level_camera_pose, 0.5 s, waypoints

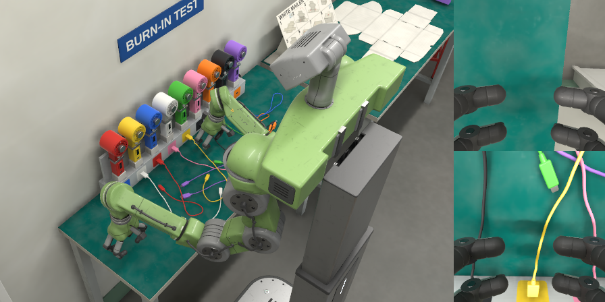R -30 1463 1423, -18 98 12, -57 0 -82, 38, tips 19 -27 131, 18 27 130, -18 27 131, -18 -27 130. L -274 1421 914, 0 100 0, -61 0 -79, 38, tips 18 27 131, 18 -27 131, -18 -27 130, -18 27 130. Base. Camera 1531, 2 73 68, 100 -3 0
R492866606482598512443500418038t500500500i500500500m500500500r500500500 L431855479500600500439500421038t500500500i500500500m500500500r500500500 B500500500

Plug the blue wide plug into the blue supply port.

R520864624491600501484500401038 Lt501501500
